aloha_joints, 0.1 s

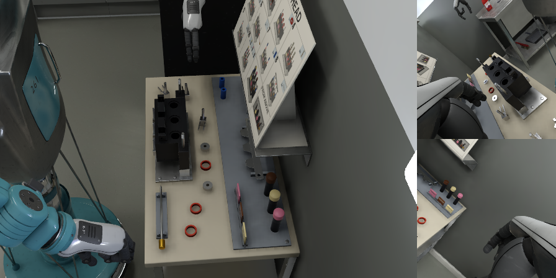R joints 16 145 -51 131 9 7 112, 316 -471 298, 0 0 -100, 100 0 0, 29, tips 15 16 124, 15 77 125, 6 43 74. L joints 68 44 -54 79 100 -84 -62, 509 227 216, 0 0 -100, 1 100 0, 96, tips 15 12 123, 21 -106 124, 4 -106 125. Torso joints 360. Base. Camera 447 -846 1075, 7 64 -77, 100 -9 2
[1.186, 0.763, -0.949, 1.379, 1.753, -1.462, -1.079, 1.00, 0.015, 0.012, 0.123, 0.021, -0.106, 0.124, 0.004, -0.106, 0.125, 0.277, 2.537, -0.888, 2.281, 0.163, 0.123, 1.955, 0.30, 0.015, 0.016, 0.124, 0.015, 0.077, 0.125, 0.006, 0.043, 0.074, 0.360, 0.000, 0.000, 0.000]

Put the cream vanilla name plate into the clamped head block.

[1.187, 0.763, -0.950, 1.379, 1.752, -1.461, -1.077, 1.00, 0.015, 0.012, 0.123, 0.021, -0.106, 0.124, 0.004, -0.106, 0.125, 0.290, 2.515, -0.893, 2.272, 0.153, 0.111, 1.940, 0.30, 0.015, 0.016, 0.124, 0.015, 0.077, 0.125, 0.006, 0.043, 0.074, 0.360, 0.000, 0.000, 0.000]
